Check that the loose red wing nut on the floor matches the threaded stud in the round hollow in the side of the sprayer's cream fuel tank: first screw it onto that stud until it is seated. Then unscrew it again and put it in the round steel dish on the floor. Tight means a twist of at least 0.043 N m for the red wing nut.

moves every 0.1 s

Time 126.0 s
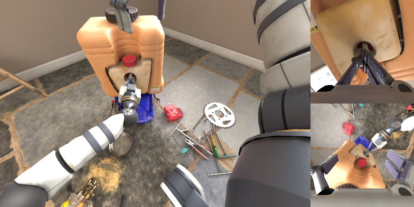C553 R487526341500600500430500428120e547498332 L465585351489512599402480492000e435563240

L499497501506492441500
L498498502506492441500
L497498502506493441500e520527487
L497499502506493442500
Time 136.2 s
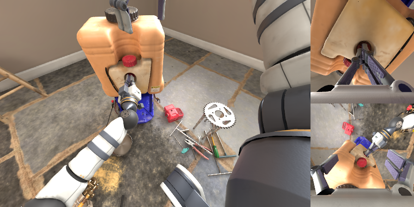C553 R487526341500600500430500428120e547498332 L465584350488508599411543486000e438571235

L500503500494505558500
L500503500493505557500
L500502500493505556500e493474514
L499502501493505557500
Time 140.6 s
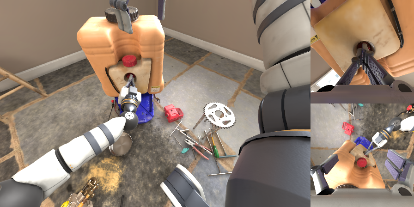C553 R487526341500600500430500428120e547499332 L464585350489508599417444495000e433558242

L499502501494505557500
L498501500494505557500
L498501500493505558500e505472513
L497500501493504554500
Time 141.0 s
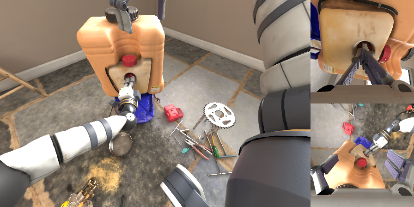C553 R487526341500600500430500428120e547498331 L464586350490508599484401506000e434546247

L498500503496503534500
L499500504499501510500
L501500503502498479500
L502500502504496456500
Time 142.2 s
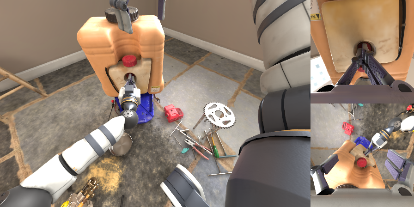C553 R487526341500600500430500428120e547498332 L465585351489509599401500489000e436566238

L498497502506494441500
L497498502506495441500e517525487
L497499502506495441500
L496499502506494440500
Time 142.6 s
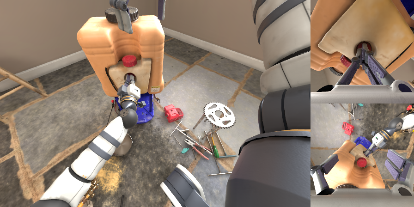C553 R487526341500600500430500428120e547499332 L465584351489509599434573486000e442575233

L496500502506494441500
L496501501506495445500e527518490
L498501499504497464500e519513492
L499501497502498484500
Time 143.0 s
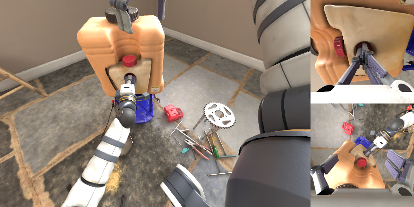C553 R487526341500600500430500428120e547499332 L464583351489509599497599490000e450582229

hold
hold
hold
hold
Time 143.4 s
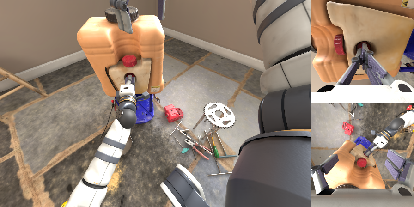C553 R487526341500600500430500428120e547498332 L464583350489509599500600491000e451583229

L501501500497502522500
L502501500495504545500
L501501500494505557500e474482510
L502502499494505558500
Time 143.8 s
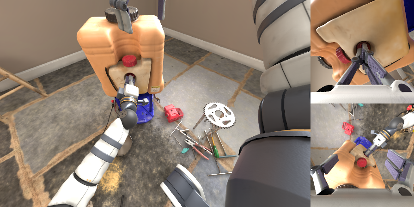C553 R487526341500600500430500428120e547498332 L464584350488509599443581486000e444578231

L502502500494505557500
L501502500494505557500
L500503500493505557500e484475513
L500503500493505557500
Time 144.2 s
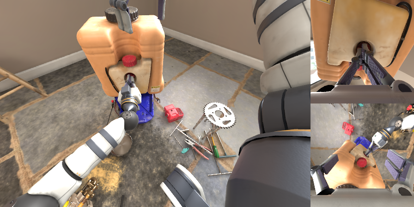C553 R487526341500600500430500428120e547498331 L465585350488508599402513487000e436569236

L500502500493505558500
L500502500493505557500e493473514
L499503500493505557500
L498502501493505557500
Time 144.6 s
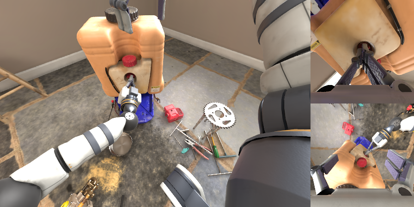C553 R487526341500600500430500428120e547498332 L464586350489508599423436496000e433558242

L498501501494505557500e500472513
L498501501494505557500
L498501500493505557500
L498500501494504554500e507473511
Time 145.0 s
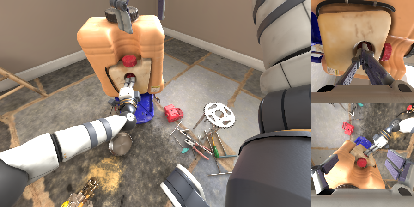C553 R487526341500600500430500428120e547498332 L464586350490508599493400507000e434546247

L498500503496503535500
L499500504498501511500
L501500503501498479500
L502500502504496455500
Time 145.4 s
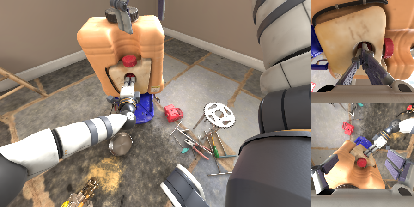C553 R487526341500600500430500428120e547499332 L463586351490508599495400508000e435544249

L503499502506495443500e494528488
L503499501506495441500
L502498501506495441500
L502498501506495441500e502529486
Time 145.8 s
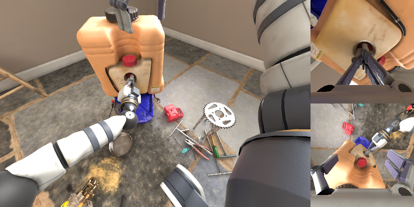C553 R487526341500600500430500428120e547498332 L465586351489508599425434497000e434554244

L501497502506495441500
L500497502506495441500
L499497501506494441500e509527487
L499497501506494441500
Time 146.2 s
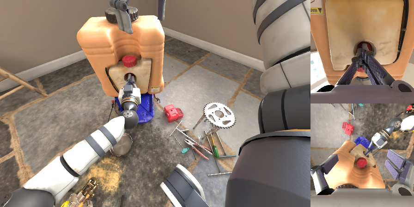C553 R487526341500600500430500428120e547499332 L465585351489509599401511488000e436566238

L498498502506495441500e514527487
L497498502506495441500
L497499502506495442500
L496499502506494441500e524522488
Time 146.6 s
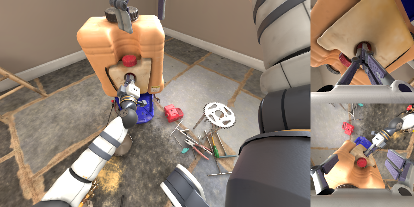C553 R487526341500600500430500428120e547498332 L464583351489509599441580487000e441575233

L496500502506494441500e527521489
L496500502505495445500e527517491
L497501502504497463500e518510494
L498501502502498484500
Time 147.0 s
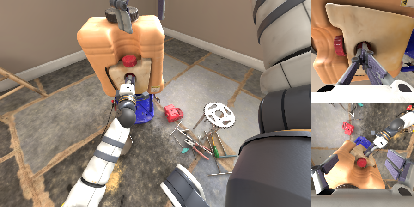C553 R487526341500600500430500428120e547498332 L464583351490509599499600491000e450582229

hold
hold
L499501500
L500501498499500503500
L501501497497502522500
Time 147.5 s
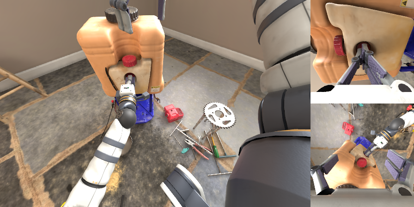C553 R487526341500600500430500428120e547498332 L464584350489510599496599490000e450582229

L501501498496504543500
L501501499495505555500e477483509
L501502500494505557500
L502502500494505557500
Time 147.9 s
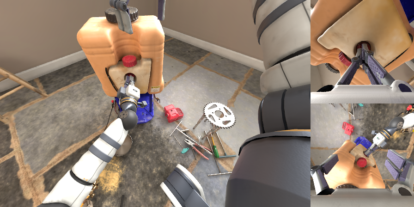C553 R487526341500600500430500428120e547499332 L465584350489508599428567486000e442576232

L501503500494505557500e482477513
L501502500494505557500
L501502500493505557500
L500502500493505557500e490473514
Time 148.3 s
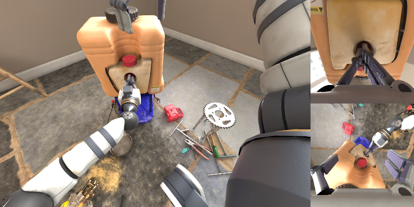C553 R487526341500600500430500428120e547498332 L465585350489508599401492489000e435566238

L499503500494505557500
L499503500494505557500
L498502501493505558500
L498501501493505557500e501473515
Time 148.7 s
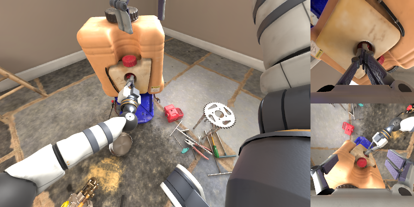C553 R487526341500600500430500428120e547499332 L464586350489507599438422499000e433555243

L498501501494505557500
L498501500494505557500
L498500501494504553500
L498500503496502535500e508484508
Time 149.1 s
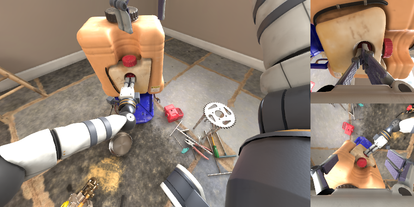C553 R487526341500600500430500428120e547498332 L463586350490507599510401508000e435543249

L499500504498500510500
L501501503501498479500
L503500502504496456500
L503500501505495444500e493529487
